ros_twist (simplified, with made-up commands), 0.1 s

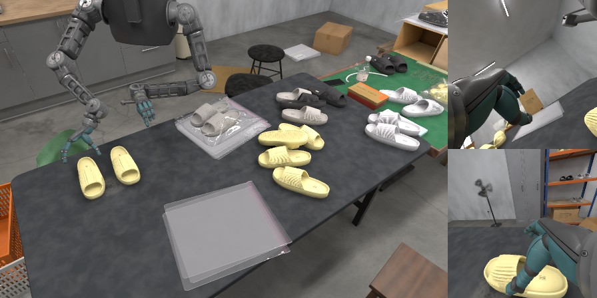R 715 -81 166, 59 30 -75, 56 -82 11, 96, tips 15 -20 119, 21 113 120, 4 113 121, -13 112 118. L 516 148 231, 69 46 -56, -47 -30 -83, 48, tips 15 -15 124, 21 -79 125, 4 -78 125, -12 -79 122. Base. Camera 1540 620 1053, -73 -9 -68, -13 99 1

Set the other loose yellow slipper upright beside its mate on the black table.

right_twist: {linear: {x: -0.043, y: -0.031, z: 0.145}, angular: {x: 0.00, y: 0.00, z: 0.00}}
right_gripper: {position: 0.096}
right_thumb: {thumb_x: 0.000, thumb_y: 0.000, thumb_z: 0.000}
right_index: {index_x: 0.000, index_y: 0.000, index_z: 0.000}
right_middle: {middle_x: 0.000, middle_y: 0.000, middle_z: 0.000}
right_ring: {ring_x: 0.000, ring_y: 0.000, ring_z: 0.000}
left_twist: {linear: {x: 0.000, y: 0.000, z: 0.000}, angular: {x: 0.00, y: 0.00, z: 0.00}}
left_gripper: {position: 0.048}
left_thumb: {thumb_x: 0.000, thumb_y: 0.000, thumb_z: 0.000}
left_index: {index_x: 0.000, index_y: 0.000, index_z: 0.000}
left_middle: {middle_x: 0.000, middle_y: 0.000, middle_z: 0.000}
left_ring: {ring_x: 0.000, ring_y: 0.000, ring_z: 0.000}
cmd_vel: {linear: {x: 0.000, y: 0.000}, angular: {z: 0.00}}
